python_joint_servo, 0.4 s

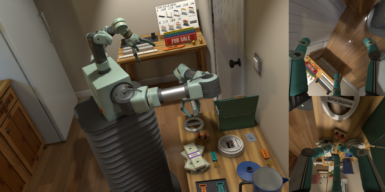R joints 97 35 -107 126 -132 127 -91, 363 -236 975, -11 -43 -90, 72 -65 23, 26, tips 0 -24 146, 17 9 145, -17 9 145. L joints 95 71 -54 141 -124 126 -119, 361 299 1164, 43 -8 -90, -75 -59 -30, 142, tips 0 82 147, 71 -41 147, -71 -41 147. Torso joints 400. Base. Camera -194 -1194 1940, 25 78 -58, 88 -44 -21
right.servo_j([1.699, 0.619, -1.866, 2.196, -2.302, 2.221, -1.582])
right.gripper.move(0.026)
right.move_thumb(0.000, -0.024, 0.146)
right.move_index(0.017, 0.009, 0.145)
right.move_middle(-0.017, 0.009, 0.145)
left.servo_j([1.665, 1.243, -0.945, 2.461, -2.165, 2.207, -2.077])
left.gripper.move(0.142)
left.move_thumb(0.000, 0.082, 0.147)
left.move_index(0.071, -0.041, 0.147)
left.move_middle(-0.071, -0.041, 0.147)
torso.move(0.400)
base.move(0.000, 0.000, 0.000)

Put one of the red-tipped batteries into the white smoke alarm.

right.servo_j([1.644, 0.518, -2.050, 2.092, -2.392, 2.300, -1.602])
right.gripper.move(0.009)
right.move_thumb(0.000, -0.022, 0.146)
right.move_index(0.019, 0.011, 0.146)
right.move_middle(-0.019, 0.011, 0.146)
left.servo_j([1.664, 1.244, -0.944, 2.463, -2.163, 2.206, -2.076])
